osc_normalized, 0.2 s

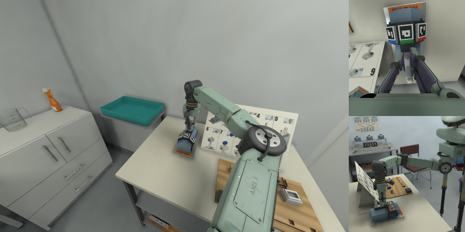R 799 152 927, 0 0 -100, 11 99 0, 15. Base. Camera 239 33 1359, 79 31 -53, 37 -93 0

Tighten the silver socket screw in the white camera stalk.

[0.036, 0.002, -0.002, 0.002, 0.001, 0.502, 0.75, 0.000, 0.000, 0.000]
